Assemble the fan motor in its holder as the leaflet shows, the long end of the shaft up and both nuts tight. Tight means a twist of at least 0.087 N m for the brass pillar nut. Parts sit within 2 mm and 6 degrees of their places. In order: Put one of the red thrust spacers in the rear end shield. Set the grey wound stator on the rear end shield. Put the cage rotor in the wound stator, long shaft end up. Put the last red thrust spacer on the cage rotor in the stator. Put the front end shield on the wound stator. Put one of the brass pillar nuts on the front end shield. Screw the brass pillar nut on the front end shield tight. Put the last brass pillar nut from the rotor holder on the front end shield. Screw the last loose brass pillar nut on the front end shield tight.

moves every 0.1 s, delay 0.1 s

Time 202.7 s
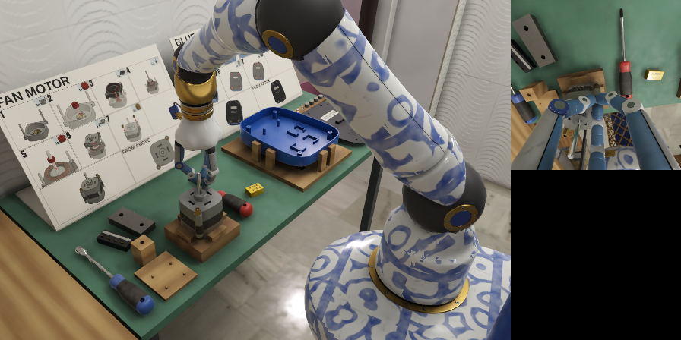C535 R479641436500600499599500515004t500491646i509504646m493507646e517540377

R500499501501502500500t502526482
R501499501500502500500t502526483i468489476
Rt502526483i468490476m526476474
R501499501500502500500t502526482
R500500500500500500500t502526482i467490475
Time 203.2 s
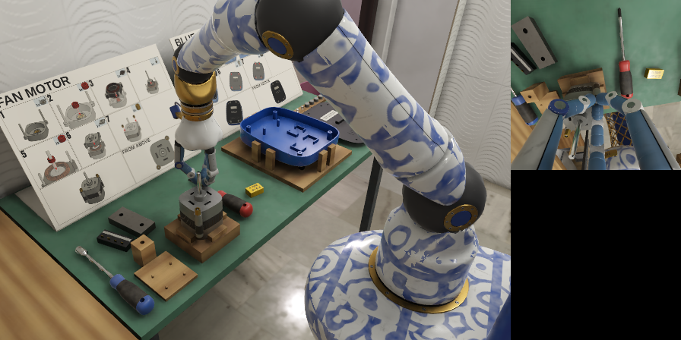C535 R479641436500600499599500512004t500491646i509504646m493507646e517540377

Rt502526482
Rt502526483i468491477m526476474
Rt502526483
Rt502526483m526475474
Rt502520488i476490484m522483482
R501499500t501507496i491497495m508493495
Rt500499500i500501500m499500500
R500498501t500499500i500501500m499500500
Rt500499500i501501500m498501500
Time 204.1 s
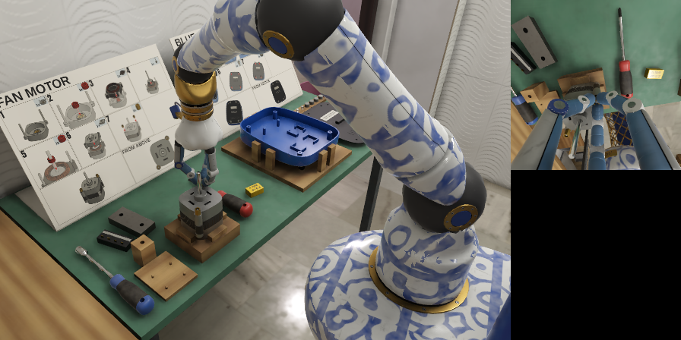C535 R479641436500600499599500513007t500489647i511504646m492508647e517540377

R500499500t500499499i501501499m498500499
Rt500494499i504503499m495502499
Rt500491499i506505500m493502500
Rt500493500i505504500m494501500
Rt500497501i503502501m496500501
